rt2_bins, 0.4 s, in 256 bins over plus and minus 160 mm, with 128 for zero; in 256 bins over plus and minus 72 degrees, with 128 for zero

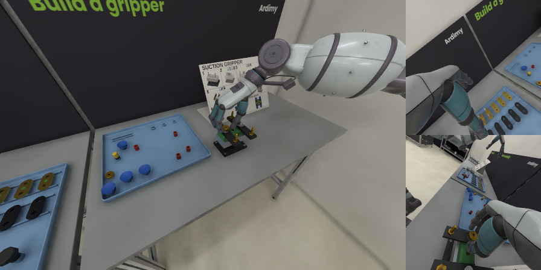R 606 -213 127, 1 5 -100, 2 100 5, 31, tips 21 32 153, 34 83 155, 9 84 155. L 505 547 357, 0 0 -100, -100 0 0, 119, tips 21 14 152, 30 -130 154, 6 -130 154. Base. Head -15 42. Camera 237 -22 442, 72 -19 -67, -26 -97 0

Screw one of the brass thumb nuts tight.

0 128 128 128 128 128 123 215 128 134 128 128 123 128 128 123 128 128 128 128 128 128 128 0 128 128 128 128 128 128 128 128 128 128 128 128 128 128
